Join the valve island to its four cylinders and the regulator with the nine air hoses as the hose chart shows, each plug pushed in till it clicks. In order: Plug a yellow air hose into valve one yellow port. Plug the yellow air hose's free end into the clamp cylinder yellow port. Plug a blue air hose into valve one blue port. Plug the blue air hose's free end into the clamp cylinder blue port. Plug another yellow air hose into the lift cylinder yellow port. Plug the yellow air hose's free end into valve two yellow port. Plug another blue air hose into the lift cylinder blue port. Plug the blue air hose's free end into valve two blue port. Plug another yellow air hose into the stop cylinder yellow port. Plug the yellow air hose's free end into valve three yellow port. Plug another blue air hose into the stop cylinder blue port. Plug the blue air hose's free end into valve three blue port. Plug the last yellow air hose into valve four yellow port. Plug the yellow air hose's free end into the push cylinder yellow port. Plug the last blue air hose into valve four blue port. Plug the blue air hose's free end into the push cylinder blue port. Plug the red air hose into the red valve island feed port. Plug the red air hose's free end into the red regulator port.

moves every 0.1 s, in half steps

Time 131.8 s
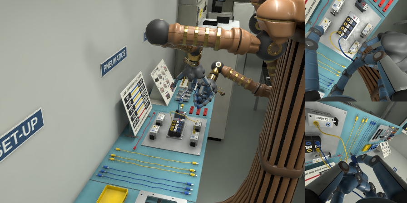C526 R576693641454566441453426453000t500526639i515501681m500480599r487499680e697671634 L565668643507597524538476589000t500507663i615500677m500492663r384500677e509562544

Ri481499488
Rr516501490
hold
hold
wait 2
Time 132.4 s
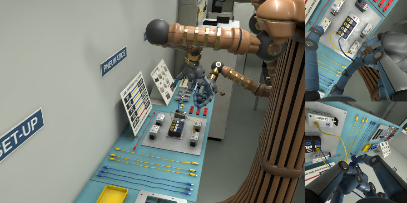C526 R576693641454566441453426453000t500526640i514501680m500480598r487499679e697671634 L565668643507597524538476589000t500507663i615500677m500492663r384500677e509562544

hold
R504522500500498504500 L503524498
R506546501501496509500 L505552497500498500500
R508564502501494513500 L507572496499496498500
